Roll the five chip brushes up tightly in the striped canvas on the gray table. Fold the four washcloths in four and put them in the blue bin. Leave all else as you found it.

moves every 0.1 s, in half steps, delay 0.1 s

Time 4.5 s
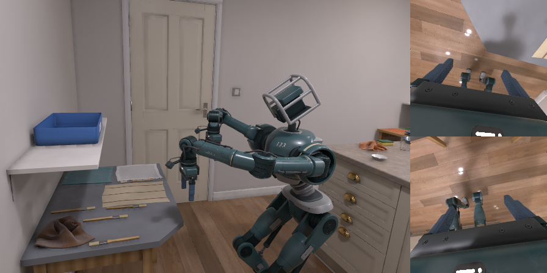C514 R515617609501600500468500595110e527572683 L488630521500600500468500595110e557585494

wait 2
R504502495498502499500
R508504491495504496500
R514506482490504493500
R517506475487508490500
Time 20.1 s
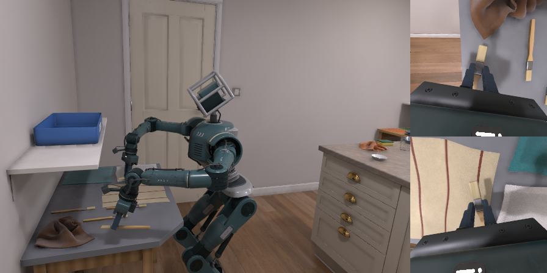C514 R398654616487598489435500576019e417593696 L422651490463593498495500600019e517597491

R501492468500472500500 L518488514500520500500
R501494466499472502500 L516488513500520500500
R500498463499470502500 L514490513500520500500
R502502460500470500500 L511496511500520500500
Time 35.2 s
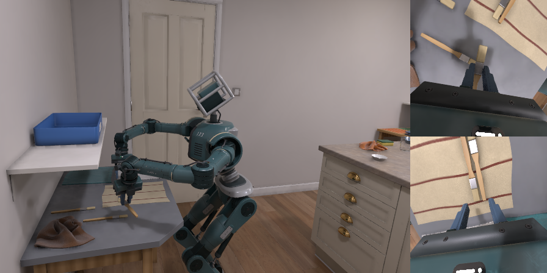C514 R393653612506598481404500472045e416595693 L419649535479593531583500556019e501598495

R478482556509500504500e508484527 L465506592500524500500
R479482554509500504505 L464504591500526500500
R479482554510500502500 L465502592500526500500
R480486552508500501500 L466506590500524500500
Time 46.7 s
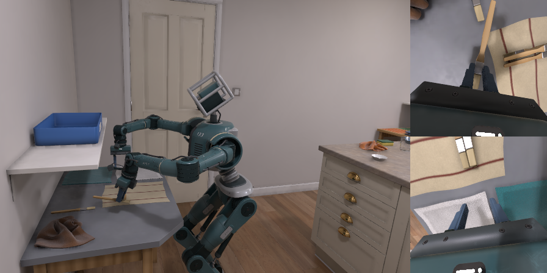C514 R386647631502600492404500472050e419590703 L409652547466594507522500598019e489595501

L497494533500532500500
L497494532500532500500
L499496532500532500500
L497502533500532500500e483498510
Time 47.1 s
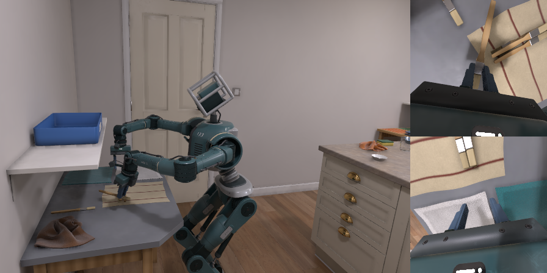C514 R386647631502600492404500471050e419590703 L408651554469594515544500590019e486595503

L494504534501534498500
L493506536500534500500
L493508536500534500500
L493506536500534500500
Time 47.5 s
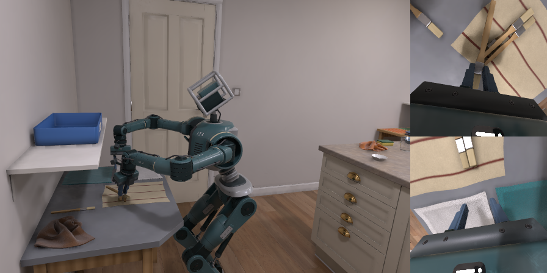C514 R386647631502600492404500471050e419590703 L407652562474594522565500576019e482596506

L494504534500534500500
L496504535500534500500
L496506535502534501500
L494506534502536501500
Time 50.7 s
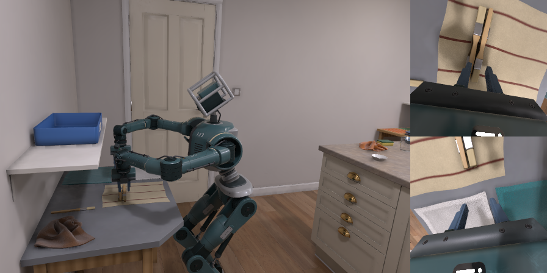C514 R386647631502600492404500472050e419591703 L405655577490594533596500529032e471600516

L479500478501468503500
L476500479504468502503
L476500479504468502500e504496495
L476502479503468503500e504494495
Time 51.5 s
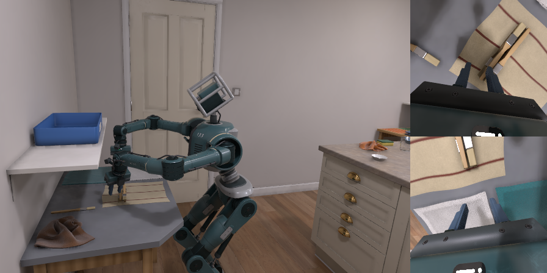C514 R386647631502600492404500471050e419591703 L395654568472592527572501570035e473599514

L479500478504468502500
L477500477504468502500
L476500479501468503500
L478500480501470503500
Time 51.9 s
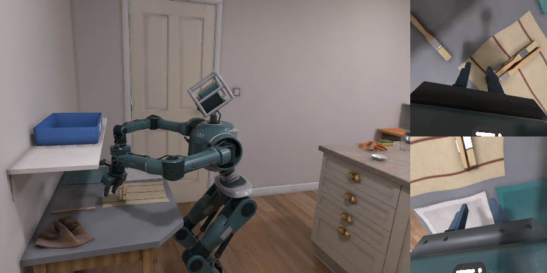C514 R386647631502600492404500472050e419591703 L390654563465591522553500585035e474598513

L478502480501470503500
L476504479501470503503
L476504481501470503500
L476502481499470502500
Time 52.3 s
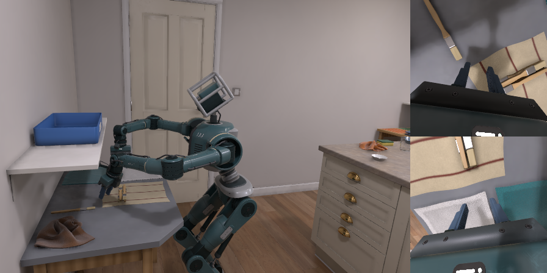C514 R386647631502600492404500472050e419591703 L385655558459590514533500594038e473598514

L476502481499470502500e487492514
L477502482499470502500e487492514
L478504480499470502500e487498514
L478506480499470502500e487498516
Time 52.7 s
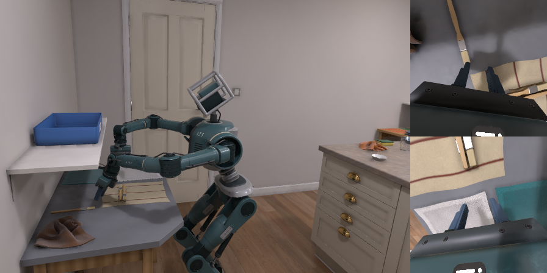C514 R386647631502600492404500471050e419590703 L380655554456590504511501599038e470597517

L476502481501470503500
L476502481501472503500
L478506480499472502500
L478504480499470502503
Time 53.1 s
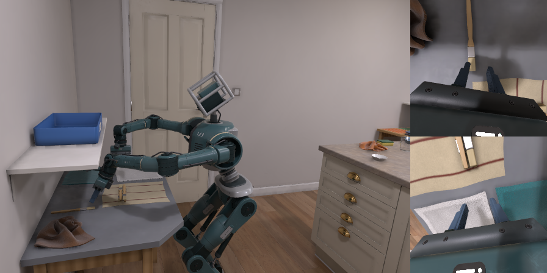C514 R386647631502600492404500471050e419590703 L375656550455589495489500599038e467597521

L480502481501470503500
L479504482499472502500
L486504487499482502500
L492506494
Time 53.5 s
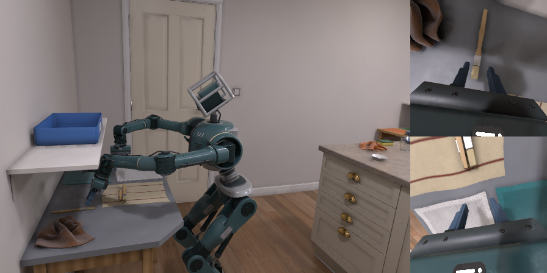C514 R386647631502600492404500472050e419590703 L371657546456588485469500595041e464598526

L496506494
L495506496
hold
hold
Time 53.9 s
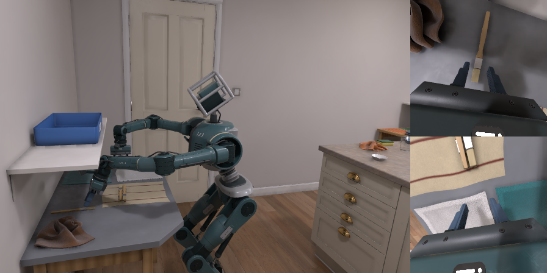C514 R386647631502600492404500472050e419590703 L370658545455588485468500595041e463599527

hold
L494508498500500500495
L487518495500498500500
L484524496500498500495
L485522494500498500500
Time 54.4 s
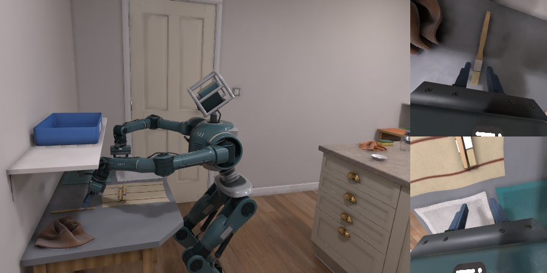C514 R386647631502600492404500472050e419590703 L368660544456588484467500594033e462600528

L491520496
L496516498
hold
hold
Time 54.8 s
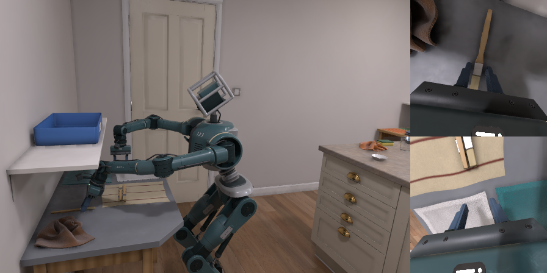C514 R386647631502600492404500472050e419590703 L366664544456588484467500594033e461603531

L500500500500500500495
hold
hold
L500500500500500500495
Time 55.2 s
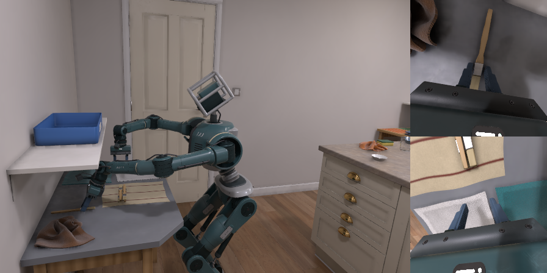C514 R386647631502600492404500471050e419590703 L366664544456588484467500594028e461603531

hold
L500500500500500500495
hold
L500500500500500500495
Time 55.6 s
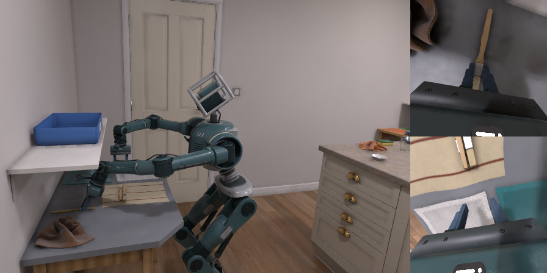C514 R386647631502600492404500472050e419590703 L366664544456588484467500594019e461603531

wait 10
L507484505
L514466508
L516458509e507468483
L516462509500502500500
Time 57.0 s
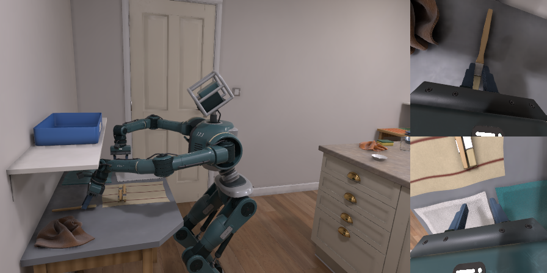C514 R386647631502600492404500471050e419590703 L368661545456588484467500594019e462601529

L522474516500512500500
L527486523500524500500
L528494525500530500500
L528496525500530500500
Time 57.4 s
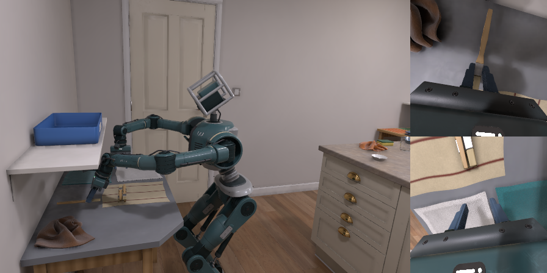C514 R386647631502600492404500471050e419590703 L372655548454588488475500597019e465597524

L530496526500530500500
L530496526501532498500
L530494526501532498500
L532494527500530500500
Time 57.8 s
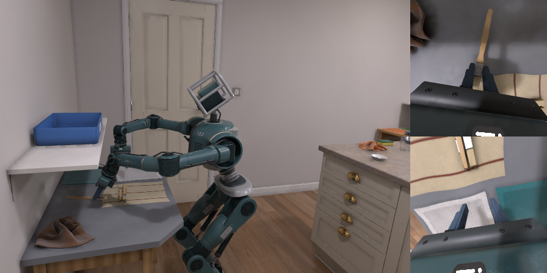C514 R386647631502600492404500471050e419590703 L379654553453588499498500600019e469597518

L533496525500530500500
L531496524500530500500
L530496526500530500500e516492483
L532496527500530500500
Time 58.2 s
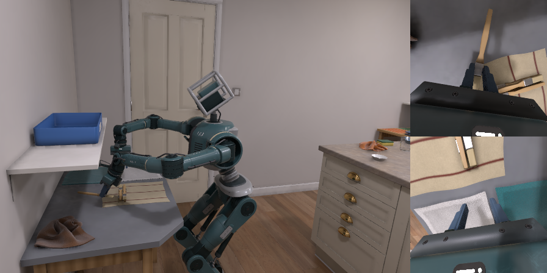C514 R386647631502600492404500471050e419590703 L386653559454588509520501598019e473597514

L533494525501530498500
L531494524501530498500
L523498523500532500500
L516502520500532500500
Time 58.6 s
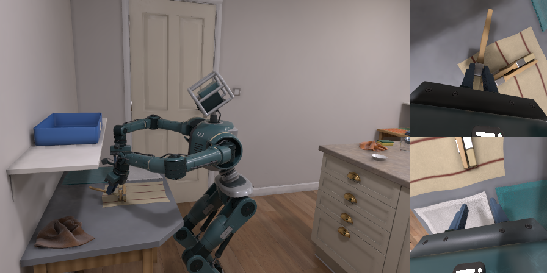C514 R386647631502600492404500472050e419590703 L392652564457588519542500591019e476596511

L512502518500532500500
L511502515500530500500
L511504515500530500500
L513504516500532500500
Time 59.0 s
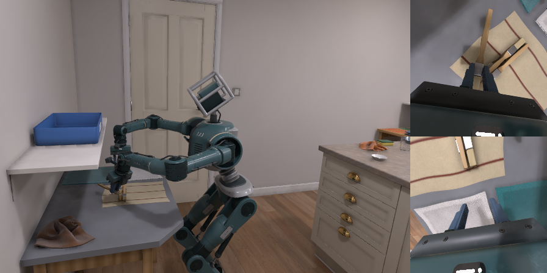C514 R386647631502600492404500472050e419590703 L395652568462588528560501580019e477598510

L512502518500532500500
L512502518501532498500
L513502516501532498500
L513502516500532500500e496502505
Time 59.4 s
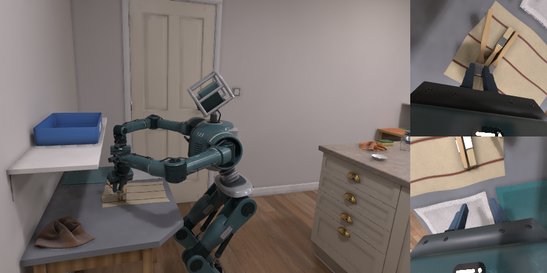C514 R386647631502600492404500471050e419590703 L398653572471588537578500562019e476600511

L513502516502532501500e496502505
L513502516500532500500
L513502514500532500500
L513504514500530500500
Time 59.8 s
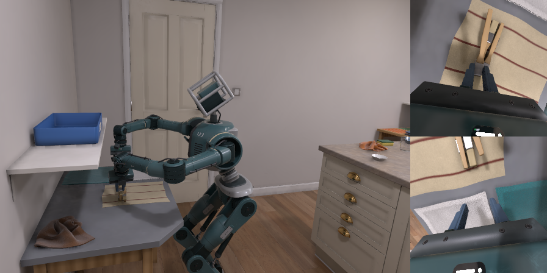C514 R386647631502600492404500471050e419590703 L401653575481588543591500542019e475601513

L507510509500518500500
L502518505
L500522500
L501520498
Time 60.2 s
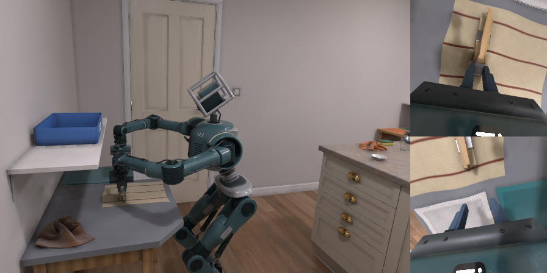C514 R386647631502600492404500471050e419590703 L402656578487588545596500528019e473603514

L501514498
L500510500
L498506499
L500506500
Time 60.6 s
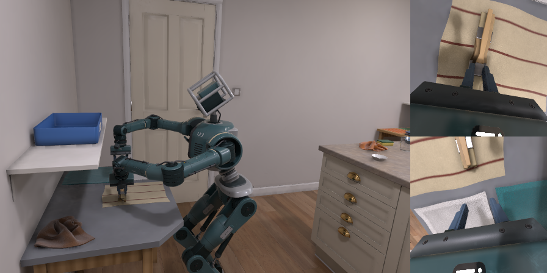C514 R386647631502600492404500471050e419590703 L403659577487588545596500529019e473605514

hold
hold
hold
L499500502
L499502502500500500510
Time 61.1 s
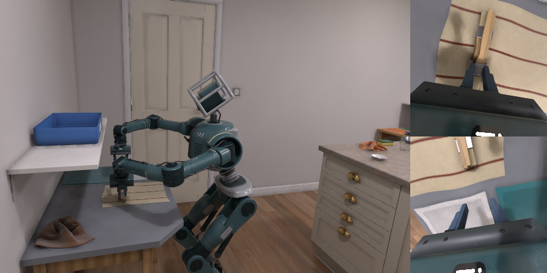C514 R386647631502600492404500472050e419590703 L403660577487588545596500529019e473606515

L499502502500500500508
hold
hold
hold
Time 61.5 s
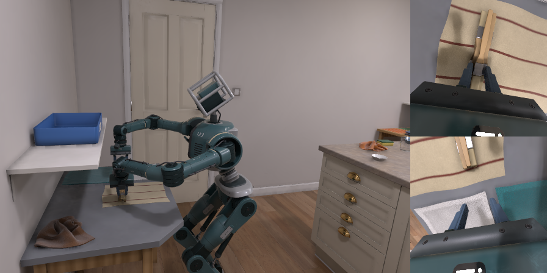C514 R386647631502600492404500472050e419590703 L402660578487588545596500529027e473606515

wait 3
R499500487500500500497 L500490496500500500503
R498500473500500500495 L501480492500500500505
R496500468 L502476490
R497502466500500500497 L502480490498500499500
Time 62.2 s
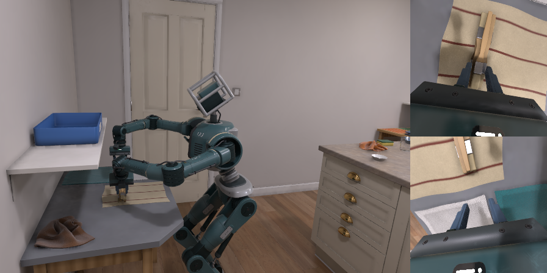C514 R386647627502600492404500471045e418590700 L403657577487588545596500529032e474605514

R492514457502500501500 L488488486488500497500
R489524445504500502497 L473498482479500493503e470472531
R485530439 L463502480473500491500
R485530439504500502497 L464502478473500493500
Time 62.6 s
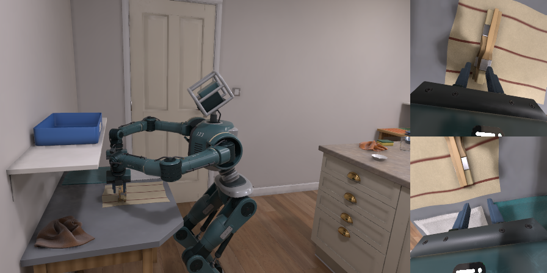C514 R384650617502600494404500471039e416591691 L399655573490593536596500529035e471601517

R486530440504500502500 L464502478473500493500
R486528440504500502500 L466504479473500493500
R485528453504500502500 L468512484475500494500
R484526465506500502500 L472520490477500492500
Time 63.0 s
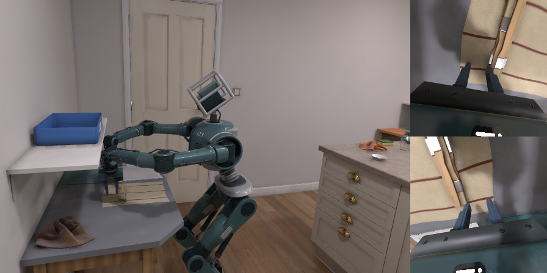C514 R381657605501600497404500471036e414595676 L391656569495599516596500529035e463597528

R483526473 L473522493477500492500
R484524476504500502500 L476522494478500495500
R489516485 L484514496486500498500
hold
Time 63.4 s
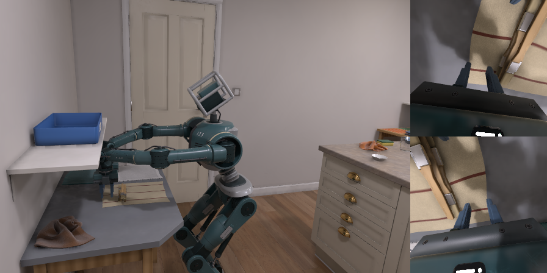C514 R378662599501600500404501471036e415598665 L386660567500600501596500528035e456597541

hold
hold
R500506500 L500508500
R500514500 L498514499
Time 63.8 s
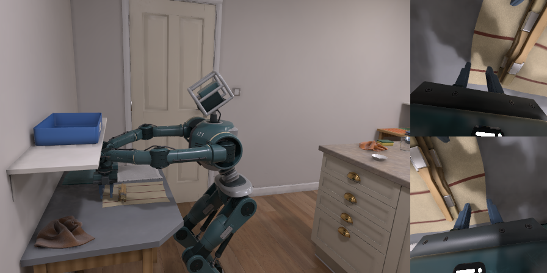C514 R377662599500600500404500471036e415598664 L386661567500600500596500529035e456597543

R502518501 L498518499
R502516501 L497516501
R502512501 L500512500
R500510500 L500508500
